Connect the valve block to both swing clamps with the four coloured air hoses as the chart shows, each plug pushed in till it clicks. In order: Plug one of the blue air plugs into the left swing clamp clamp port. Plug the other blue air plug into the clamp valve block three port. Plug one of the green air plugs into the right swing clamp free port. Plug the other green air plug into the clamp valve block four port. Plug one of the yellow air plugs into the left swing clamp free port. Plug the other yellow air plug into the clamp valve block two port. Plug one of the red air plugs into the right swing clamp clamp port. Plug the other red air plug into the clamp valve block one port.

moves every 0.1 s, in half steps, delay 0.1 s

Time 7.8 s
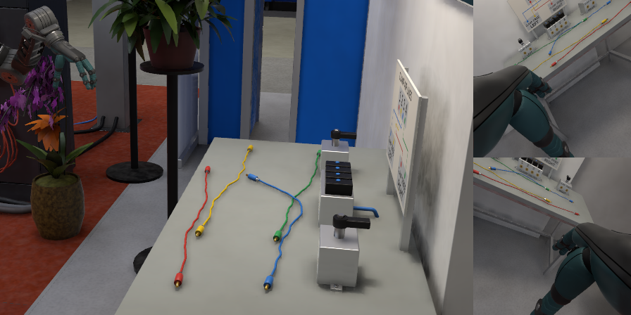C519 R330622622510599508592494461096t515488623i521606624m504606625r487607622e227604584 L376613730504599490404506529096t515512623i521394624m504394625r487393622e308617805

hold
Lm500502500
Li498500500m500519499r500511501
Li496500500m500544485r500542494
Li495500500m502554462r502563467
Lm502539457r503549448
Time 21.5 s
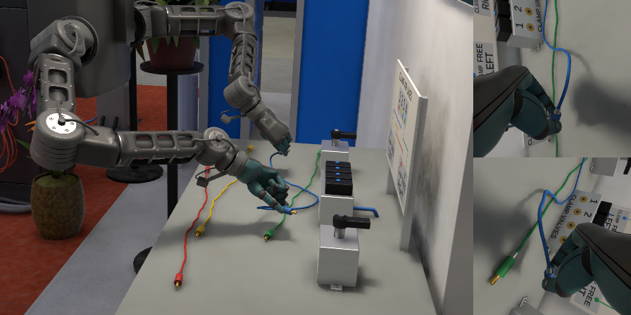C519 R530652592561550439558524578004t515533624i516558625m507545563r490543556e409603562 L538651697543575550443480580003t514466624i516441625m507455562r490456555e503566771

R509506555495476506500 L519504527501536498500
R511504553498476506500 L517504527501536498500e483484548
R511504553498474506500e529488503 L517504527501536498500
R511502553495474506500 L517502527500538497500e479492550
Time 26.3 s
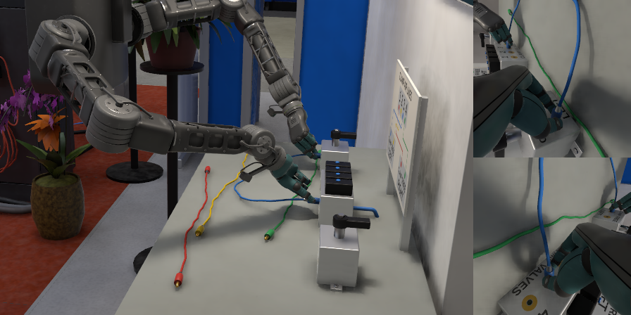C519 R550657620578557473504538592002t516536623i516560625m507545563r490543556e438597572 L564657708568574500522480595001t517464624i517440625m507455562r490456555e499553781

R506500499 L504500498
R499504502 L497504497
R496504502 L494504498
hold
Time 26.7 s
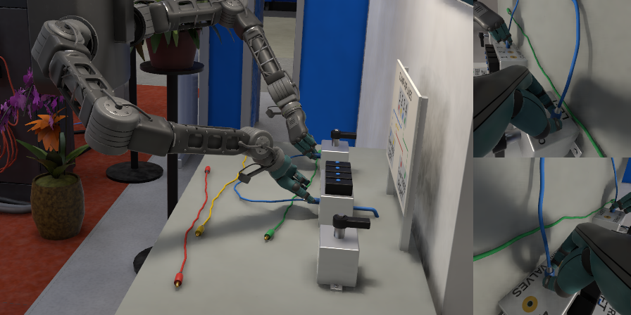C519 R550658620579555472506538592002t515535623i516559625m507545563r490543556e436598571 L563657708569573500522479595002t515465624i516441625m507455562r490456555e497558786

Rt504526489i505472487 Lt504473488i505527487
Rt503519493i503479492m500500499r500501499 Lt504471487i505529486
Rt502513496i502486495 Lt505469486i506530485
Rt501507498i501493498 Lt502484494i502516494
Rt500501500i501500500m500500501r500499501 Lt499500500i499500500
Rt500499500i500502500 Lt500502500i500498500
Rt501497500i500504500 Lt501503500i500496500
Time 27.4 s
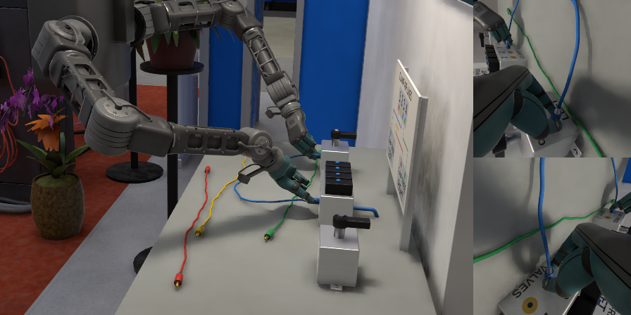C519 R549658620579555472506538592005t514533624i516560626m507545563r490543556e435598571 L563657708569572500522479595005t514467624i516440626m507455562r490456555e497559788

Rt501498499 Lt501506500i500493500m500500502r500501502
Li500495500m500503504r500503506
Rt500499500m500499503r500499503 L500500500m500500505r500503506
Rm500500504r500499505 Lt500501500m500500506r500502506
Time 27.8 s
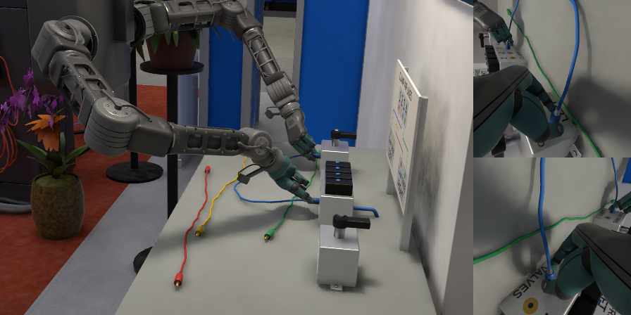C519 R549658620579555472506538592009t515531623i516564626m507545563r490543556e435598571 L562657708569573500522479595013t515473624i516434625m507457565r490459559e497560788

R493490505501504498500t500499501m500500505r500499505 L496494499500498500500m499500506r500500505
R483472512503510497500i499500500m500500504r500499505 L488482498498496499500t500499500i499500500m499499504
R471462510503518497500m500500504r500499505 L478470498498494499500m500500502r500500502
R467464499504528495500 L469462497500490497500m500500502
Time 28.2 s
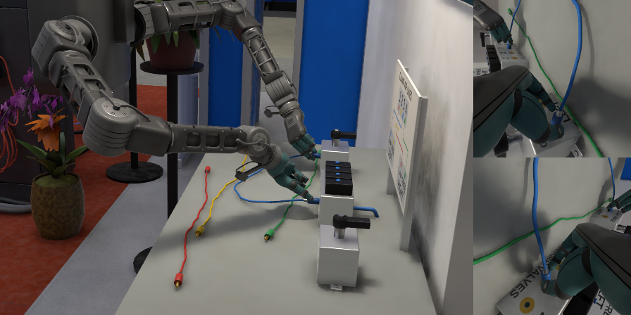C519 R548655621578555470509537592010t515529624i516564626m507544569r490541562e434598570 L561656707569572501520480596013t515474624i515433625m506456571r490459565e496560790

R473470488505534491500m500500502 L468464494498486496500m500500502
R482482485506536489500m499500502 L478476495497482495500m500500502
R487488484506538489500 L487486494495480493500
R488490483505538491500m500500502 L489488494495480493500
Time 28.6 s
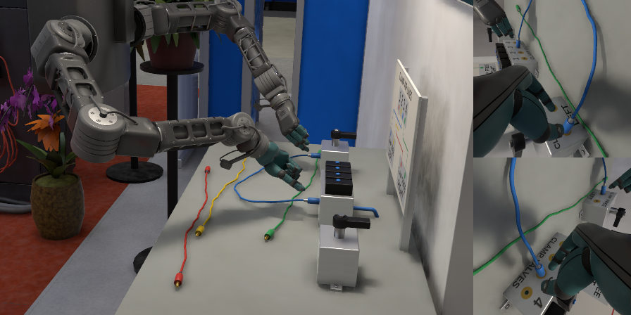C519 R541649618571552453535532588010t515529625i515564626m506544572r490541566e427604569 L555649706571570508509481598013t515473624i515433625m506456574r490460566e491568799

R487492481505538491500 L488490495495480493500
R485494477505536491500 L488492493495478493500
R486494476506536492500m500499501 L489494494495478493500
R486494476506538489500 L492492491495478493500
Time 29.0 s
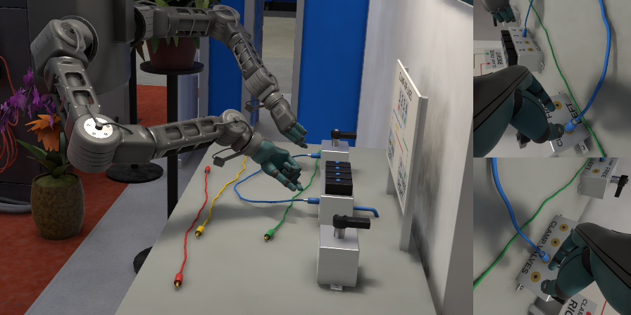C519 R538647613560550437559526577010t515529625i515564626m507544574r490541566e425609572 L553646706572567516492484598013t515473624i515433625m506456574r490460566e490574800

R486494476506538489500e498518512 L494494492497478495500
R486498476505536491500 L495496491497480495500
R488496474505536491500 L499498489495480493500
R488498474506538492500 L503500490495478493500
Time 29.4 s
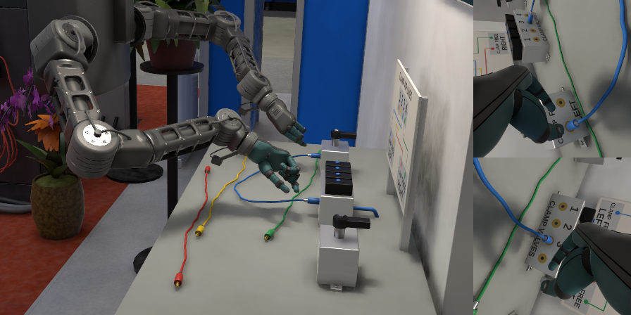C519 R535646607544550425579518559010t515529625i515564626m507543574r490541566e424613574 L552645704572565525477488597013t515473624i515433625m506456574r490460566e492578797

R486500476506538492500 L506500489495478493500
R486502473505538491500 L508502491497478495500e514510470
R486504473505536491500 L512502489497480495500
R487502471505536491500 L515504489495480493500
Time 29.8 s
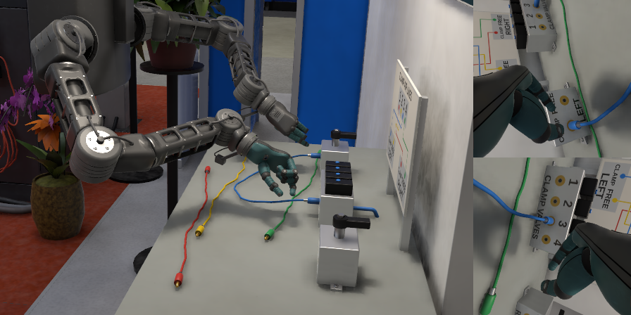C519 R531646602526551418593511536010t515529625i515564626m507543574r490541566e425617578 L553645702570563535461493592013t515473624i515433625m506456574r490460566e495581791

R488504474505536491500 L516506490495478493500
R489506475506538492500 L515506489497478495500
R489506478506538492500 L515508489497478495500
R492506478505536491500 L516508490495478493500
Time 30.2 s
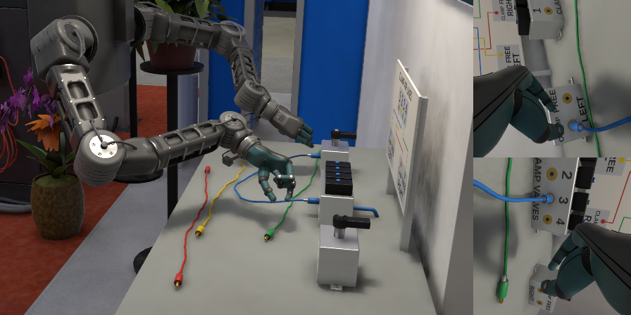C519 R528647596506554416599504510010t515529625i515564626m507543574r490541566e427621583 L556646700566561543447497585013t515473624i515433625m506456574r490460566e497585784

R491512477505536491500 L515516492495480493500
R489524475505536491500 L513530490497482495500
R491532480505532494500 L511536493497484495500
R496534489504524495500e515508520 L505534497498488496500e502518473
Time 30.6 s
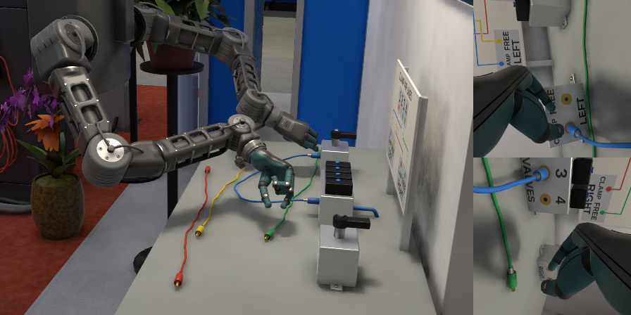C519 R525651591488557419599497483010t515529625i515564626m507543574r490541566e430624588 L559651699562560551435502576013t515473624i515433625m506456574r490460566e498590776

R500526497503516497500 L501524498
R502514501
L500502500500500500500
hold
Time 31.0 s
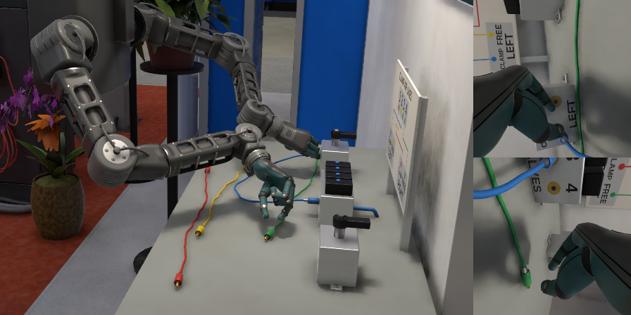C519 R525656590481559422596496474010t515529625i515564626m507543574r490541566e431625590 L560654699561559553432504574013t515473624i515433625m506456574r490460566e498591774

L500500500
R500504497
R498510496
R495518493501498498500
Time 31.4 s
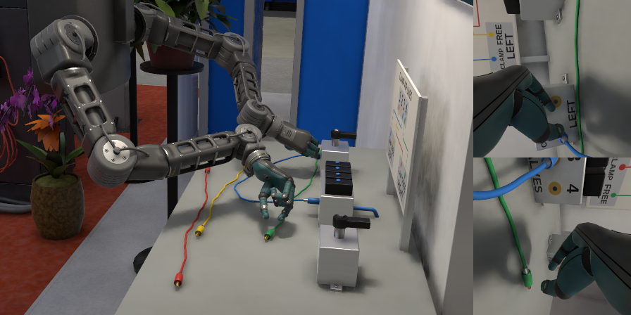C519 R525656590481559421596496474010t515529625i515564626m507543574r490541566e431625590 L560654699561559553432504574013t515473624i515433625m506456574r490460566e498591774

R494526495
R494530495501496498500
R497532497
R500530497
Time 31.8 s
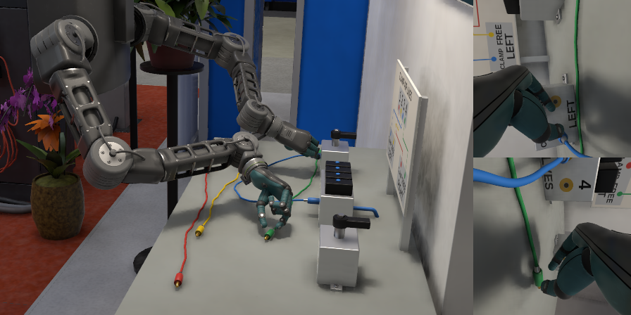C519 R524663589483560422597495476010t515529625i515564626m507543574r490541566e428626590 L560655699561559553432504574013t515473624i515433625m506456574r490460566e498591774

R500522500
R500512500
hold
R500502500
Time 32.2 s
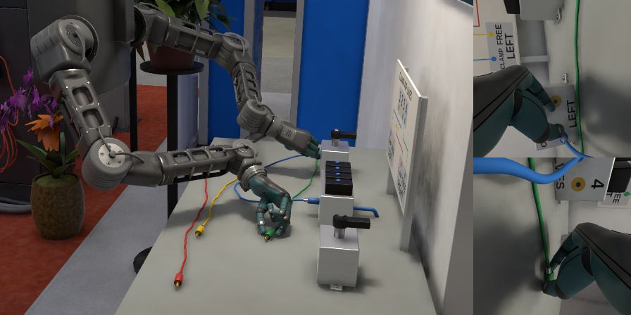C519 R524666589483560422597495476009t514529624i515564626m507543574r490541566e428627590 L560654699561559553432504574013t515473624i515433625m506456574r490460566e498591774

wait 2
Rt502505500i501494500 Lt500497499i501503499
Lt500493498i501508498m500500498r500500498
Rt502506500i501494500 Lt500498500i500503500m499500500r500500501
Rt502506498i501494498 Lt500494499i500505499m500500499r500500499
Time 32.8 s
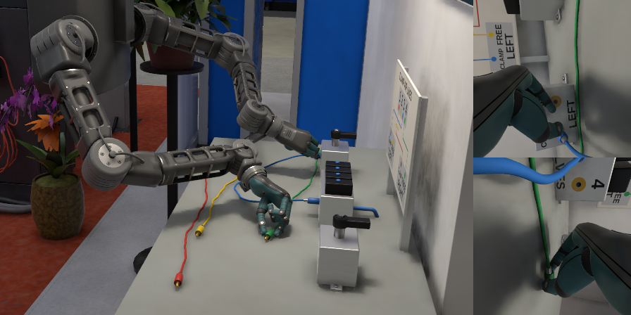C519 R524666589483560422597495476006t514531625i516560626m506543574r490541566e428627591 L560655699561559553432504574006t515468623i516438624m506456573r490460565e498591774

Rt503518494i503482493m500500498r500500498 Lt501490497i502510497m500500497r500500497
Rt504528488i505473487m500500497r500500497 Lt500503501i500497501m500500501r500500501
Rt503521492i503481492m500500497r500500497 Li499493502r500500502
Rt503515495i502487495m500500497r500500497
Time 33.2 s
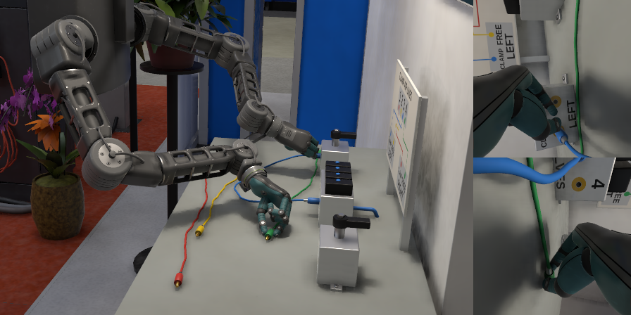C519 R524666589483560422597495476003t514533624i516558625m507543572r490541563e428627590 L560655699561559553432504574005t515468624i516438625m506457573r490460566e498592774

R498500499m500500497r500500497
Rm500500497
R500498500m500500497r500501497
R500496500
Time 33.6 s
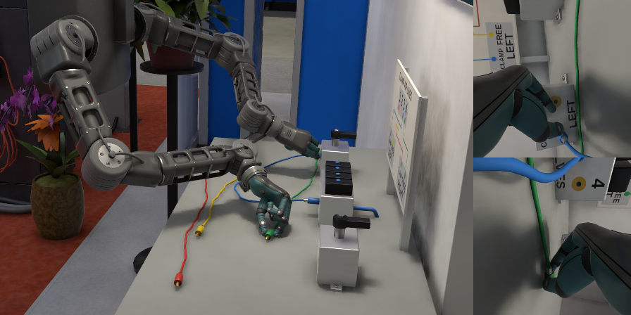C519 R524666589484560422597495476003t514533624i516559625m507544568r490541560e428627590 L560654699561559553432504574009t515471624i516436625m506456574r490460566e498591774

R497488495i502486495m500500497r500501497 L496494502
R490480481 L490484502500498500500
R479478462m500500497r500501498 L483474502
R468480442 L476464501500496500500
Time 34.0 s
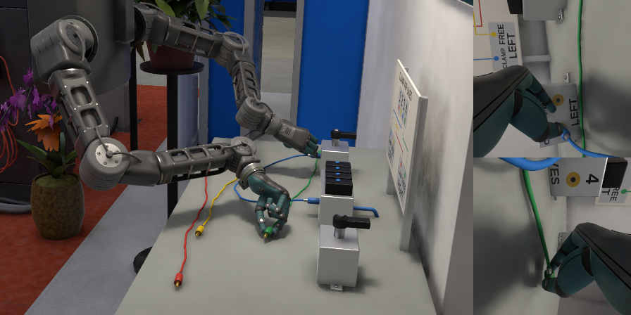C519 R522663586484560422597495476003t514533624i516559625m507544565r490542557e427626589 L558652699561559553432504573009t515471624i516436625m506456574r490460566e498591775

R462486430 L471462491500492500500
R459494427t502515496m500501499e453476450 L468468476500488500500
R461498426e454474452 L471478463500484500500
R461498426e453472456 L477484455500480500500e513506435
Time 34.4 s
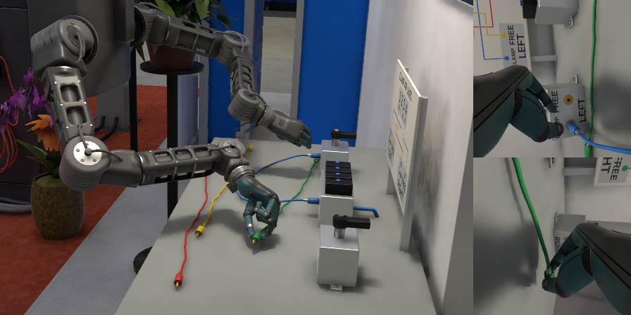C519 R515661572484560422597495476004t514533624i516559625m507544563r490543556e418623579 L552645696557559557427504569009t515471624i516436625m506456574r490460566e499590774

R462498427 L487494450499478502500e509508424
R461498428 L499502448500480500500
R461498426 L511512449500482500500
R461498426 L517518452500482500500
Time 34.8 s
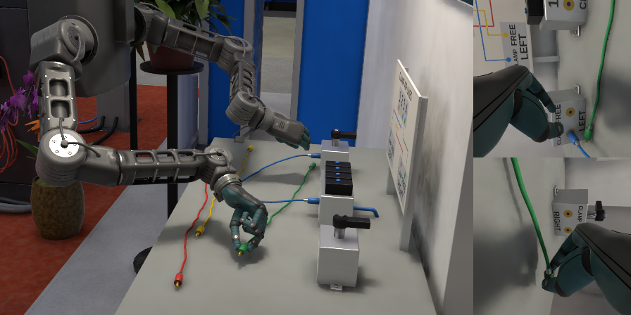C519 R505660555484560422597495476004t514533625i516559625m507545563r490543556e405615569 L551645685547559565417504556009t515471624i516436625m506456574r490460566e500593755

R459498427 L518526460499484502500
R459498427 L513536472500488500500
R464498437 L507540485500492500500
R474500453 L502534494
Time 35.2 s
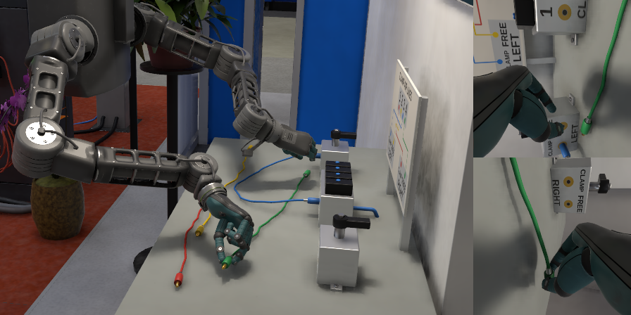C519 R498660541483560422597495476004t514533625i516559625m507545563r490543556e398609564 L553651679541560569412504548009t515471624i516436625m506456574r490460566e499596745

R485500472 L500522500
R495500488t501515495
hold
hold
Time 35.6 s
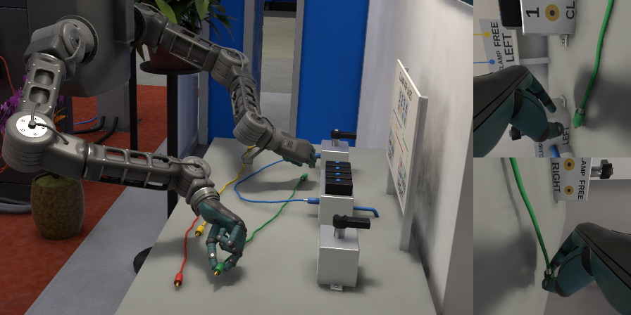C519 R495660536484560422597495476004t514533624i516559625m507545563r490543556e394605561 L553655679540560569412504547009t515471624i516436625m506456574r490460566e497599743

hold
L499506502500502500500
L497514503500506500500
L496524505500512500500
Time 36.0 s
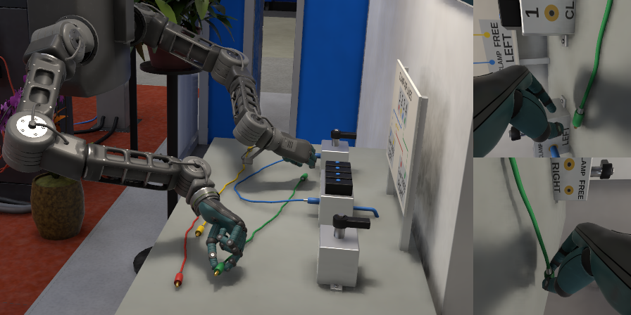C519 R495660536483560422597495476004t514533624i516559625m507545563r490543556e394605561 L553656679541560569413504549009t515471624i516436625m506456574r490460566e497599744

L495528506500514500500
L496532505500510500500e500504513
L497532503
L498524499
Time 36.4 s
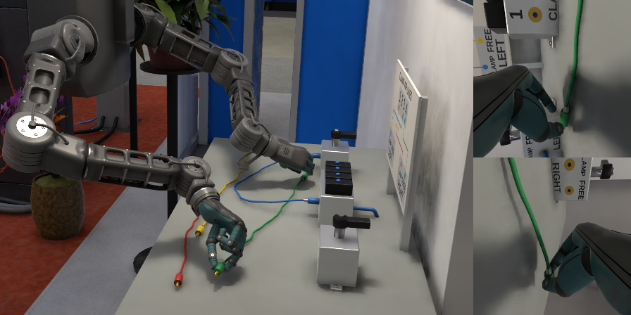C519 R495660536483560422597495476004t514533624i516559625m507545563r490543556e394605561 L553661680546560566417504555009t515471624i516436625m506456574r490460566e497600746

L498516499
L500508500
hold
hold
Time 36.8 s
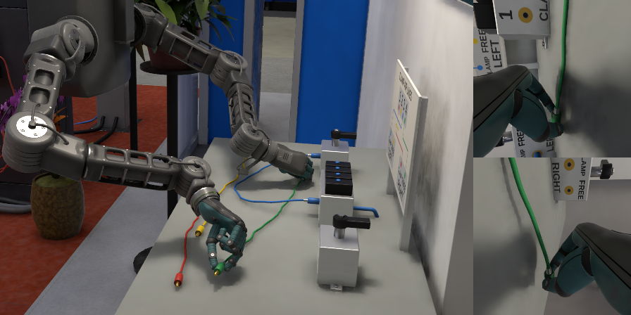C519 R495660536483560422597495476004t514533624i516559625m507545563r490543556e394605561 L552664680546560566416504555009t515471624i516436625m506456574r490460566e496602745

L500500500
Lt500494500i500504500
L502502501
L502504501t500494500i500505500
Lt500499500i500501500
L500504500t502488496i502513496m500500499r500500499
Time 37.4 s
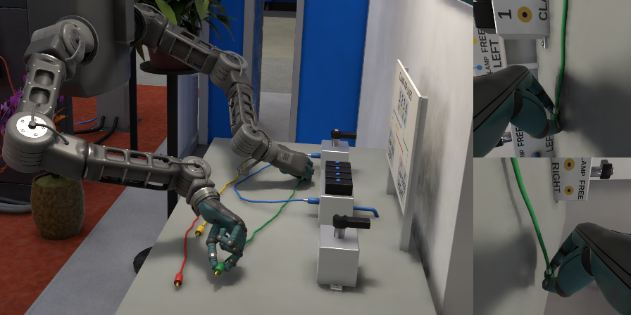C519 R495660536483560422597495476004t514533624i516559625m507545563r490543556e394605561 L553665680546560566417504555004t514467625i515438626m506456574r490460566e496602745

Lt503476490i504524490m500500497r500500497
L500502500t505469485i506530485
L500498500t505470486m500500497r500500497
R500498500 L498492499t505470486i506530485m500500497r500500497
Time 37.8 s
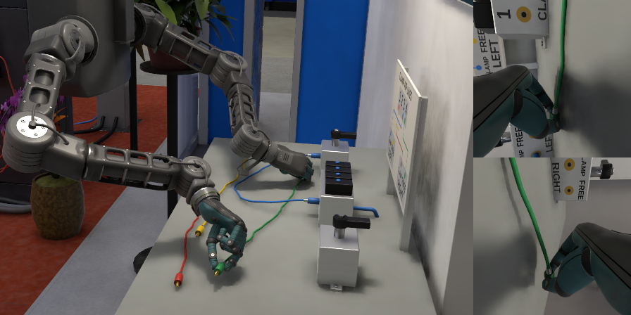C519 R495660536483560422597495476004t514533624i516559625m507545563r490543556e394605561 L553665680546560566416504555001t514464624i516440625m506456571r490460563e496602745

R503498503500492503500 L497480495500504500500m500500497
R507496504499484507500 L493468489500510500500m500500497r500500497
R512496505498476512500 L489460478500516500500
R515492504498470514500 L484458469502520501500m500500497r500499497
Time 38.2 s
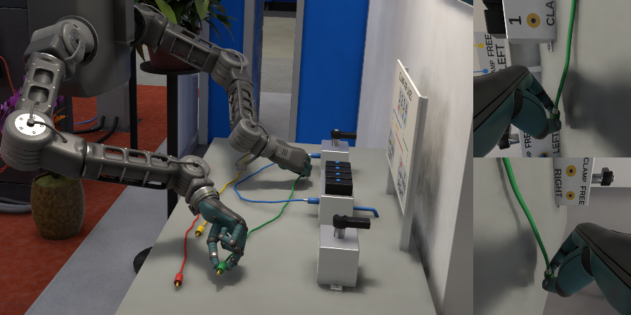C519 R497659536487559420599499483004t514533624i516559625m507545563r490543556e394604561 L552660678549560563419504559001t514464624i516440625m506456568r490460560e497600747

R516492506498466514500 L482466462502522501500
R516492503498466514500 L482478459502522501500m500500497r500499498e507480498
R515494504500466516500 L479490456502524501500
R515492504500466516500 L479492454502526501500
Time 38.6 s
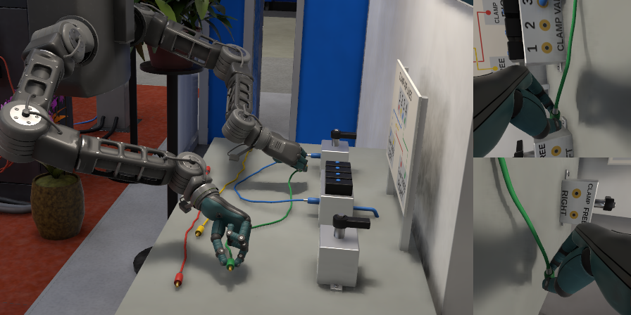C519 R500658537501557418599509507004t514533624i516559625m507545563r490543556e392598558 L548654670558560555430503571001t514464624i516440625m506456565r490458557e499597747

R516492506498466514500 L477494452502526501500t505470486m500499498r500499499
R516492503498466514500t502518493i503483493 L478492451500524500500
R516494503500466516500t501515495i502486495 L478492451500524500500
R516494503500466516500t502517494i503485494 L477494450502526501500e502488486
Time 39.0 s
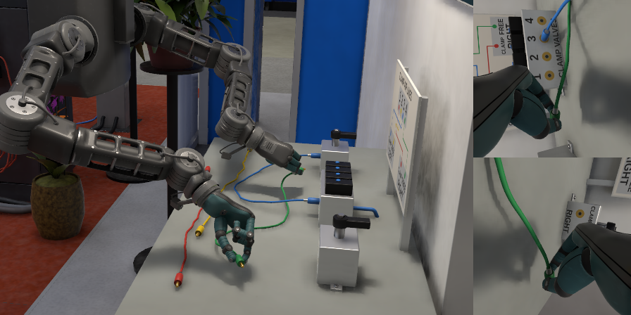C519 R504656538515557419593520531004t514533624i516558625m507545563r490543556e391593556 L544653659567559545444502583002t515464624i516440625m506455563r490457556e499595745

R515494504498466514500t502520493i503482493 L477494452502526501500e503486484
R516494503498466514500t503523491i504479491 L480494452502526501500
R516496503498466514500t503526489i504476489 L481496451502526501500
R517494504498466514500t503523491i503479491 L484496450500524500500
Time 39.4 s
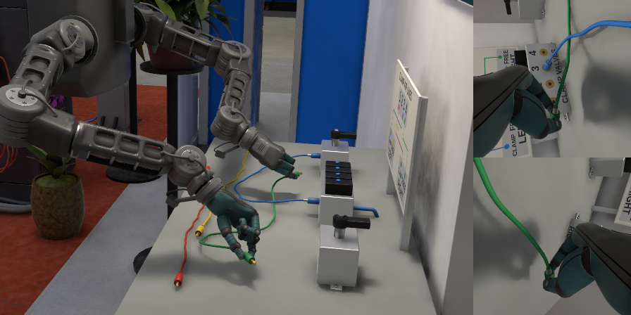C519 R509655539530559425577531555003t513534624i518558625m507545563r490543556e392588555 L539652647574559531462500593002t515464624i516440625m506455562r490457556e499593741

R519496505495464512500t505525490i503476489 L485498449500524500500
R522496505494464508500t508526489i497475487 L488500446502526501500
R522498505492464506500t510524489i494477487 L491502445502526501500e498490475
R522498505492464506500t513518494i500479490m500501499 L492504444502526501500e497488472
